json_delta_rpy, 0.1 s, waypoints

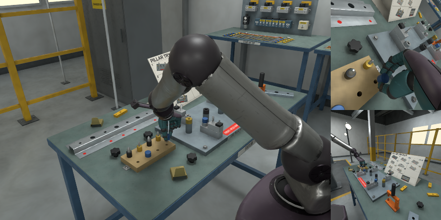R 571 -38 46, 0 0 -100, 51 -86 0, 17, tips 15 30 124, 23 62 125, 6 62 126, -10 40 59, -21 40 54. Base. Camera -62 555 591, 65 -61 -45, -70 -72 -4

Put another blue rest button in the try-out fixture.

{"arm": {"position": {"x": 0.7, "y": -7.3, "z": 34.4}, "rotation": {"roll": 0.0, "pitch": -0.6, "yaw": -0.3}, "grip": 0.02, "thumb": {"thumb_x": 0.3, "thumb_y": 10.8, "thumb_z": -3.0}, "index": {"index_x": -0.8, "index_y": -4.7, "index_z": -1.4}, "middle": {"middle_x": 0.0, "middle_y": -7.0, "middle_z": -3.0}, "ring": {"ring_x": 0.0, "ring_y": 1.0, "ring_z": -2.4}, "little": {"little_x": 0.0, "little_y": 1.0, "little_z": -1.5}}, "base": {"forward": 0.4, "left": -0.4, "turn_left": 0.0}}
